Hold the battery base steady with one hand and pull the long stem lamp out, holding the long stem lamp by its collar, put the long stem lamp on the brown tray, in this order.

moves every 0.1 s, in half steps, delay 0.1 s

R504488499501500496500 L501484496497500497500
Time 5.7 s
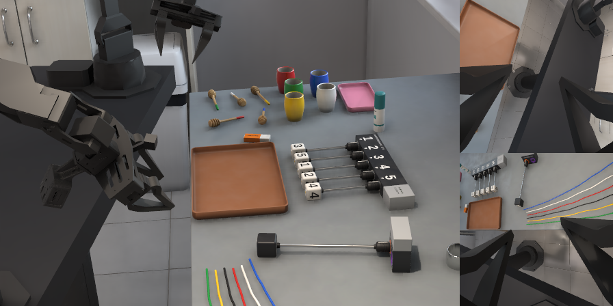C527 R466637486551580530535513407066 L462636622478576439404471499066

R515490506504500493500
R530492511510500486500
R554498525516502477500
R577506539522502468500
R598516554525506465500
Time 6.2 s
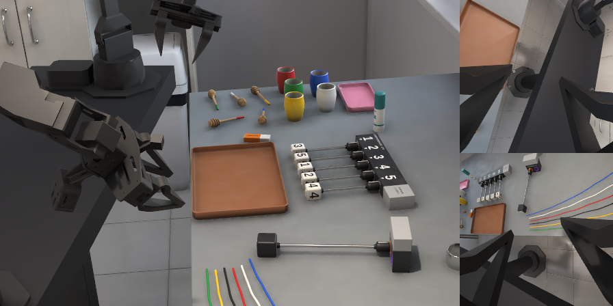C527 R475638489561571536537515408066 L462636622478577440404471499066

R614524564523512462494
R624530568518518467500
R627536571511524472493
R618538565505528481500
R608530556499530487500
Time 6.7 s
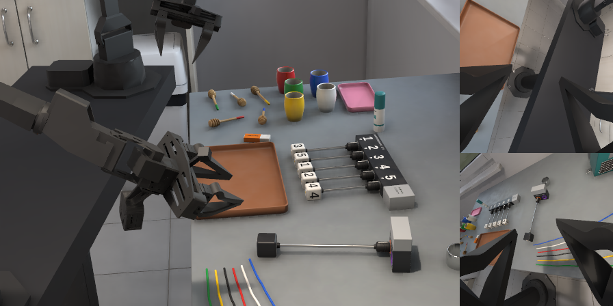C527 R496646501576555534531515406054 L462636622478577440404471499066

R598526548496528491495
R585522541495526495500
R571520537496522501500
R562516535497520503500
R558510534496518501500
